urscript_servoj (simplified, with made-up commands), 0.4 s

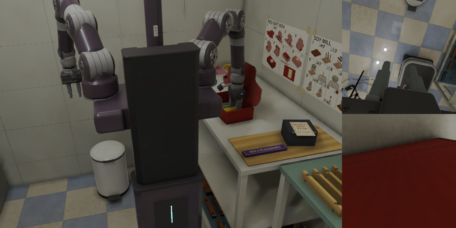R joints 46 57 25 84 0 15 39, 336 -474 36, -1 0 -100, -100 -10 1, 55. L joints 20 41 16 94 4 24 -21, 473 327 170, 8 0 -100, 3 -100 0, 32. Torso joints 836. Base. Camera -971 151 768, 86 -18 -47, -23 -97 -3
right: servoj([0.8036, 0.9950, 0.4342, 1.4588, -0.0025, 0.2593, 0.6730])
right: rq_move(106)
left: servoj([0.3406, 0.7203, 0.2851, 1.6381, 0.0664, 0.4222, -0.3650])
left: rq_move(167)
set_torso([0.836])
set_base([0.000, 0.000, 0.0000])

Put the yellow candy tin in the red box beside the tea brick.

right: servoj([0.8040, 1.0570, 0.4387, 1.4117, 0.0006, 0.2325, 0.6684])
right: rq_move(132)
left: servoj([0.3395, 0.7209, 0.2845, 1.6371, 0.0645, 0.4234, -0.3622])
